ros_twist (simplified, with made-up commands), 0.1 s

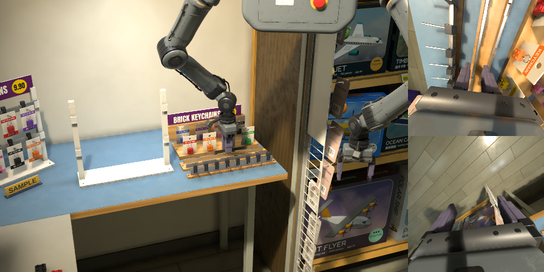R 50 -240 100, 0 0 -100, 0 100 0, 94. L 286 247 59, 0 0 -100, 89 46 0, 28. Base. Camera -1506 30 992, 89 16 -44, 17 -99 -1

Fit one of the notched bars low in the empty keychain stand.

right_twist: {linear: {x: 0.000, y: 0.000, z: 0.000}, angular: {x: 0.00, y: 0.00, z: 0.00}}
right_gripper: {position: 0.094}
left_twist: {linear: {x: -0.001, y: -0.001, z: -0.114}, angular: {x: 0.00, y: 0.00, z: 0.00}}
left_gripper: {position: 0.028}
cmd_vel: {linear: {x: 0.000, y: 0.000}, angular: {z: 0.00}}
